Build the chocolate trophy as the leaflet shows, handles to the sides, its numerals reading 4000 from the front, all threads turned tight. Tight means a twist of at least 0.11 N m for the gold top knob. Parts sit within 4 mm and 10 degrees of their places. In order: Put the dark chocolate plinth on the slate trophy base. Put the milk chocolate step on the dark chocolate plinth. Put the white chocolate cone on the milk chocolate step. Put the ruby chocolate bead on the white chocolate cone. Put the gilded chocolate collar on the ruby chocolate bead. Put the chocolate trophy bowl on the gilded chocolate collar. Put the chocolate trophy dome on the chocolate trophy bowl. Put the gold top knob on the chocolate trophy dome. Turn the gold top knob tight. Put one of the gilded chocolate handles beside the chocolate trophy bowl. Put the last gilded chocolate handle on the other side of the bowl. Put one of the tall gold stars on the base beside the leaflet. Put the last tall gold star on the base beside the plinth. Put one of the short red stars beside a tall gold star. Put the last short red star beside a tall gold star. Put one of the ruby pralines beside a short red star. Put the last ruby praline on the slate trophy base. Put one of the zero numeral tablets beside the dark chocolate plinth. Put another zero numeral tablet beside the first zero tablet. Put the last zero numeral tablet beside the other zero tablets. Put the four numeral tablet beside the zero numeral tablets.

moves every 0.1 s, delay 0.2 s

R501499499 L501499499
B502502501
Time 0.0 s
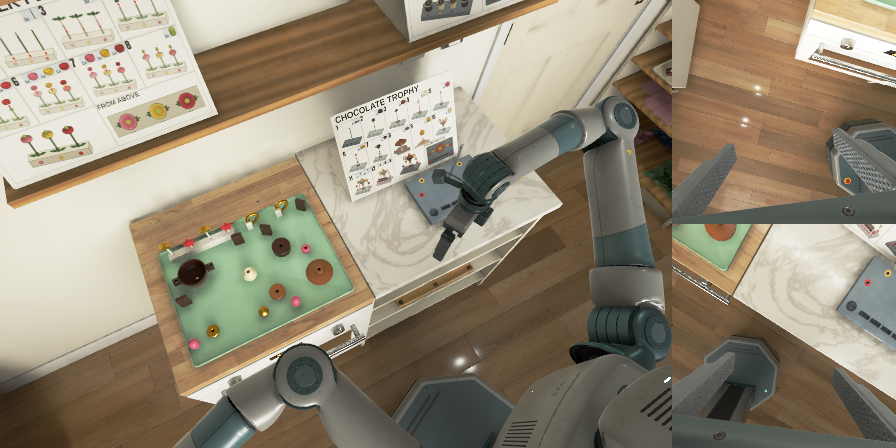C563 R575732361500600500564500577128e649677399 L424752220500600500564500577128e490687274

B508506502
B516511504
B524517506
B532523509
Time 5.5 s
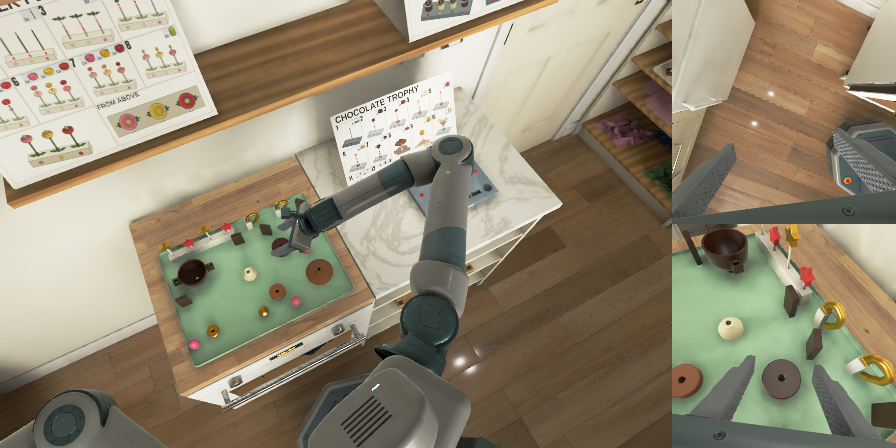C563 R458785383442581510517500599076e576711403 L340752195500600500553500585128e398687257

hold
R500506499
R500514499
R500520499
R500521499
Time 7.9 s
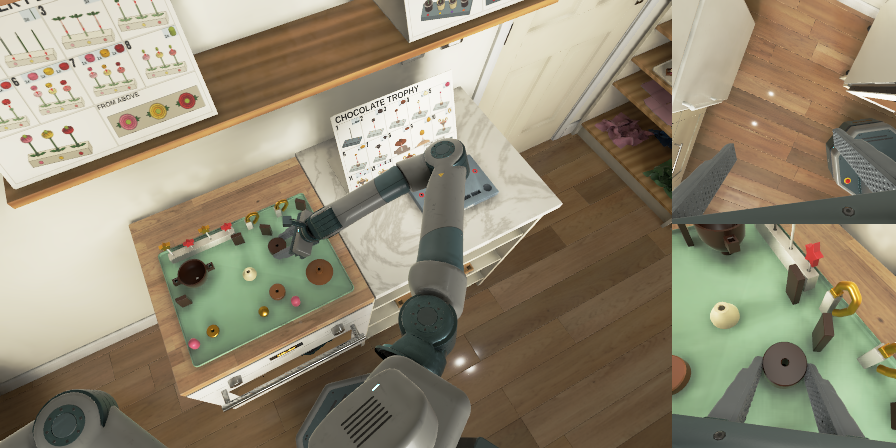C563 R458795383442581510517500599056e573715403 L340752195500600500553500585128e398687257

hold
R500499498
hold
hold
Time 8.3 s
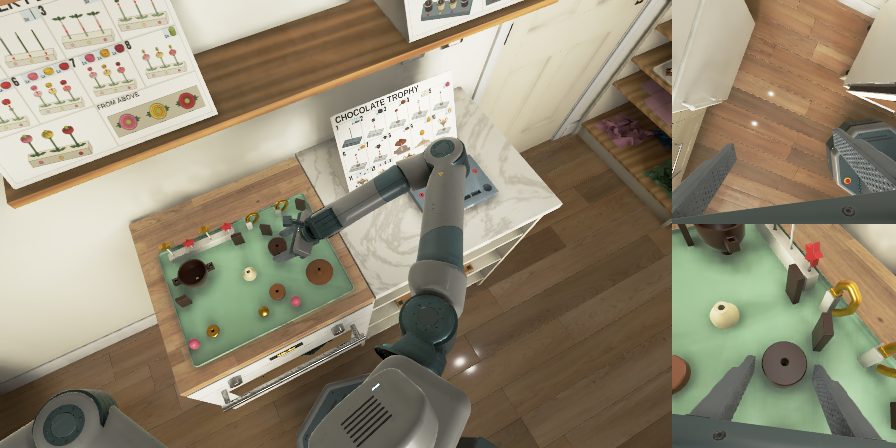C563 R458796383442581510517500599076e573714403 L340752195500600500553500585128e398687257

hold
R500488499
R500478499
R501471499
R501472498
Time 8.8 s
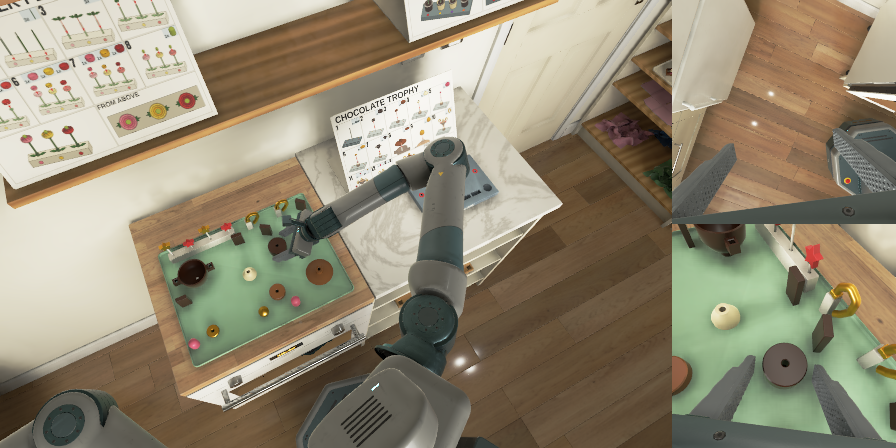C563 R457794383442581510517500599076e573713403 L340752195500600500553500585128e398687257

R500480498
R500489499
hold
hold
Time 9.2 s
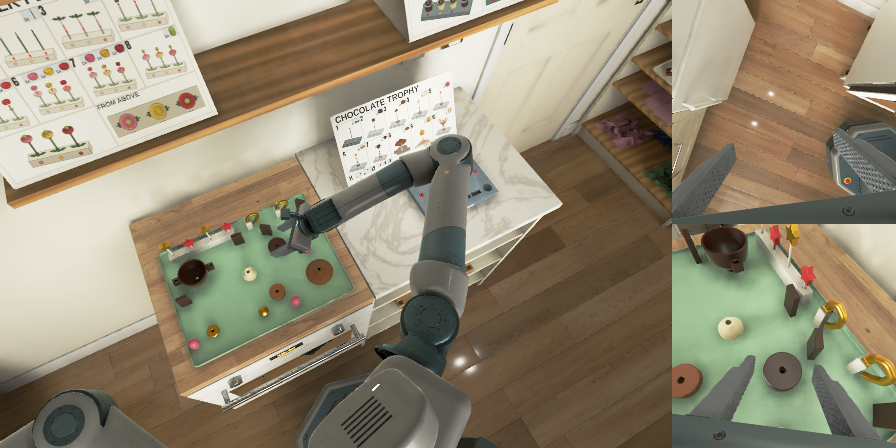C563 R457785383442581510517500599076e575711403 L340752195500600500553500585128e398687257

hold
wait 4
R495500499
R490500500
R490499500
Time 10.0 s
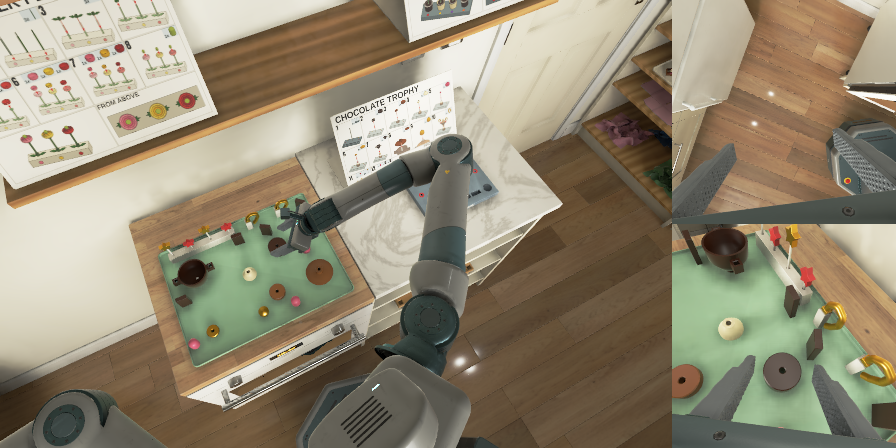C563 R457785383442581510517500599076e575710403 L340752195500600500553500585128e398687257

hold
hold
hold
hold
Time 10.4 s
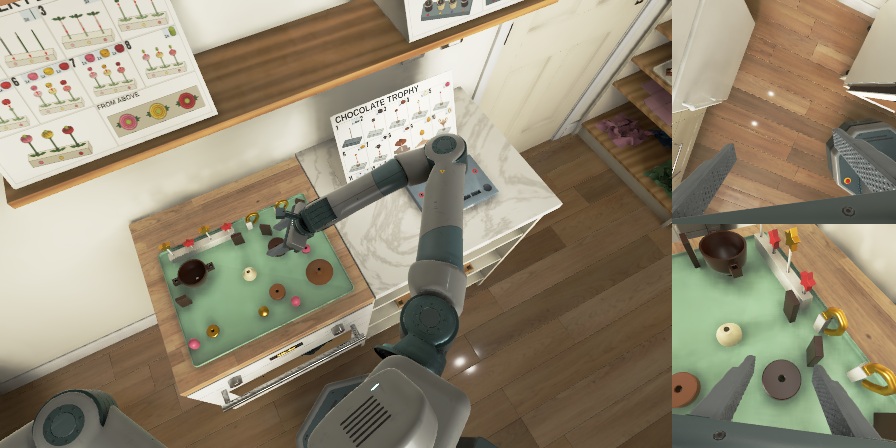C563 R455785384442581510517500599076e572711403 L340752195500600500553500585128e398687257

hold
R500506499 L500500499
R500513499
R500519499
R501520499
R501519498
